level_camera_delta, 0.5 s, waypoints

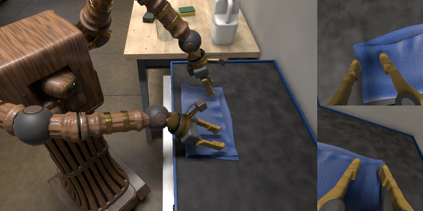R 159 603 416, 86 51 2, 2 0 -100, 45. L 170 604 645, 41 91 -2, -5 0 -100, 45. Camera 1613, -2 74 68, 100 3 0

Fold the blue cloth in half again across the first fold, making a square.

R477459498500501500500 L498473491500500504497
